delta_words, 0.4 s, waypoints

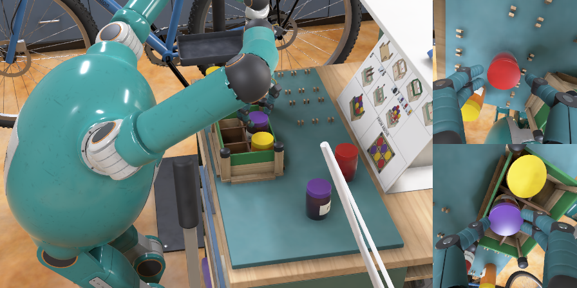R 72 925 1299, 0 100 0, -80 0 -61, 45, tips 0 -31 145, 12 31 146, -12 32 146. L 80 943 1538, -1 100 0, 38 0 -92, 64, tips 0 41 145, 12 -41 146, -12 -41 147. Base. Camera 1935, -2 62 79, 100 4 0

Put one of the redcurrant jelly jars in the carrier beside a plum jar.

R down 19 close 15t500529489i500476493m500476493 L left 1 down 8 tipaway 0 close 15t500492500i500508500m500508500 B500500500
